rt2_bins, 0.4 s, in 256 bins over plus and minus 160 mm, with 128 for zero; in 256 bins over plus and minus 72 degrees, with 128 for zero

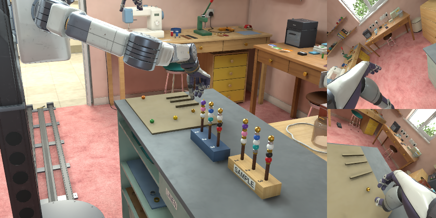R 597 -196 96, 0 0 -100, 84 55 0, 26, tips 14 26 124, 24 67 126, 7 68 126, -10 40 66, -21 39 60. L 500 375 385, 0 0 -100, -96 -29 0, 96, tips 15 12 123, 21 -106 124, 4 -106 125, -13 -107 122, -28 -104 102. Base. Camera -22 -1452 591, 33 87 -37, 93 -36 0

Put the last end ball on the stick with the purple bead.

0 133 144 100 128 128 145 185 128 128 128 128 128 128 128 128 128 128 128 128 128 128 128 128 128 128 128 128 128 0 128 128 128 128 128 128 128 128 128 128 128 128 128 128 128 128 128 128
